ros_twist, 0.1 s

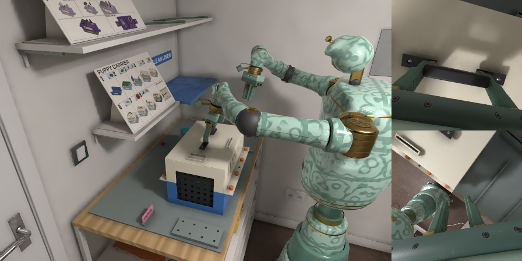R 443 -182 1278, 16 19 -97, 77 -64 0, 31. L 565 44 1167, 23 1 -97, 2 -100 0, 103. Base. Camera 223 1074 1728, 33 -83 -45, -93 -36 -1

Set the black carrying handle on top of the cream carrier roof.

right_twist: {linear: {x: 0.000, y: 0.000, z: 0.000}, angular: {x: 0.00, y: 0.00, z: 0.00}}
right_gripper: {position: 0.031}
left_twist: {linear: {x: -0.001, y: -0.001, z: -0.023}, angular: {x: -0.03, y: 0.09, z: -0.08}}
left_gripper: {position: 0.093}
cmd_vel: {linear: {x: 0.000, y: 0.000}, angular: {z: 0.00}}
